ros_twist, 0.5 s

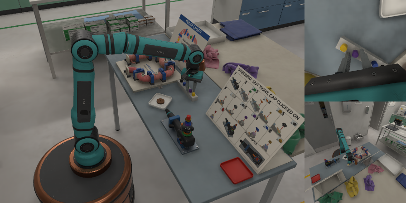R 597 -302 893, 0 0 -100, -43 90 0, 28. Base. Camera -420 -1108 1848, 52 58 -63, 74 -67 0

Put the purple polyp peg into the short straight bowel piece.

twist: {linear: {x: 0.000, y: 0.000, z: -0.002}, angular: {x: 0.00, y: 0.00, z: 0.00}}
gripper: {position: 0.000}
cmd_vel: {linear: {x: 0.000, y: 0.000}, angular: {z: 0.000}}
